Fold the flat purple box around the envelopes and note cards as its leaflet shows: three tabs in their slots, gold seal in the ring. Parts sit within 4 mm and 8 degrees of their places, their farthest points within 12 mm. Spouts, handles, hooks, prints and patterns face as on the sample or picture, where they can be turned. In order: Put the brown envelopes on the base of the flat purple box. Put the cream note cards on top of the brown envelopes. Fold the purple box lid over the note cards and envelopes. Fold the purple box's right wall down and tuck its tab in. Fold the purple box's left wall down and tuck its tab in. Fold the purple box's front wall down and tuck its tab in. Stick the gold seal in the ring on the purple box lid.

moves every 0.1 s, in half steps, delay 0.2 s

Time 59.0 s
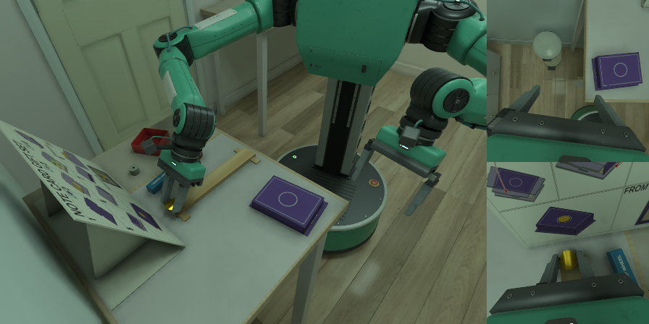C543 R447641365465586463427500568036e441593475 L562621351471593478438499578109e667594371

R502478502
R506460502
R524452501498498500500
R548460503
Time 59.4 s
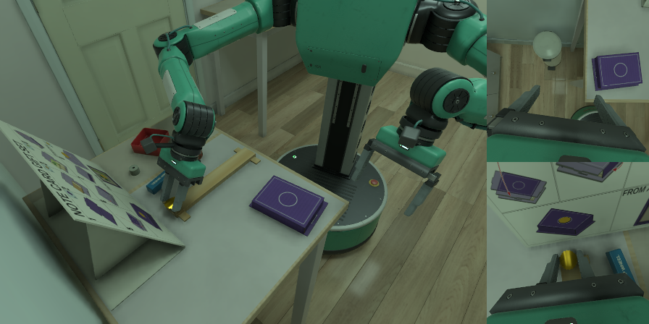C543 R448640365465586463427500568036e441592475 L562621351471593478438499578109e667594371

R580472502500496500500
R606484502500494500500e520492469
R616492502500492498500
R616492502500492498500
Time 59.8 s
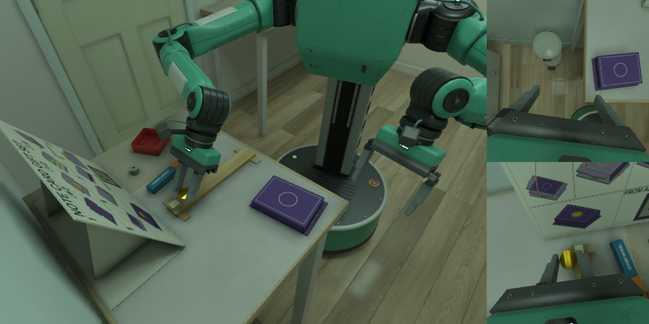C543 R460632365466586461425500566036e442589473 L562620351471593478438499578109e667594371

R618494504502492500500
R618492504502494500500
R616492504500494500500
R616492502500492498500
